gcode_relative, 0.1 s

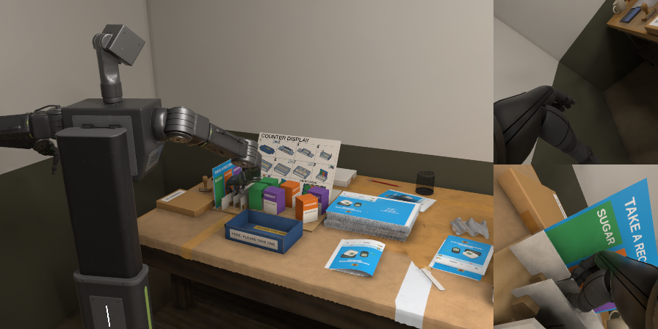R 621 -243 858, 45 9 -89, 33 91 26, 14, tips 12 26 104, 20 53 105, 5 53 105, -8 34 55, -18 33 50. L 394 461 1042, 18 16 -97, -98 9 -17, 81, tips 12 10 103, 17 -89 104, 3 -90 106, -11 -91 102, -24 -88 86. Base. Camera -1288 -698 1672, 93 19 -33, 19 -98 -3

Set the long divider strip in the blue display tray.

T1 G91 G1 X0.0 Y0.0 Z0.0 A0.0 B0.0 C0.0 S8.7
T1 M100 (thumb) 0.0 2.7 0.0
T1 M100 (index) 0.3 -2.8 0.1
T1 M100 (middle) 0.0 -2.5 0.0
T2 G91 G1 X0.0 Y0.0 Z0.0 A0.0 B0.0 C0.0 S80.4
